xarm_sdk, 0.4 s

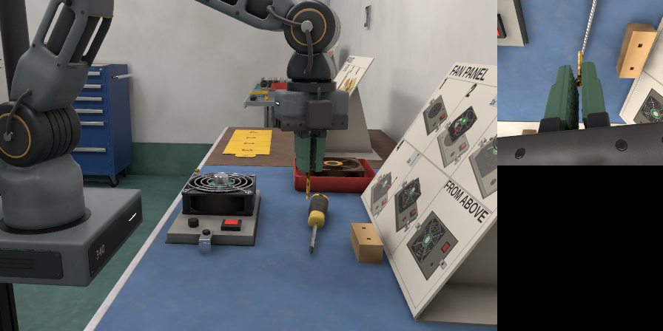R 537 -109 126, 1 -1 -100, 97 25 1, 8. Base. Camera 503 -768 288, -8 97 -25, 100 9 1
arm.set_servo_cartesian([536.6, -108.6, 126.3, 179.6, 0.4, 104.4])
arm.set_gripper_position(70)
base.move(0.0, 0.0, 0.0)

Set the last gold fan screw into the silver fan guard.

arm.set_servo_cartesian([484.0, -74.2, 134.5, 180.1, 0.1, 107.2])
arm.set_gripper_position(0)
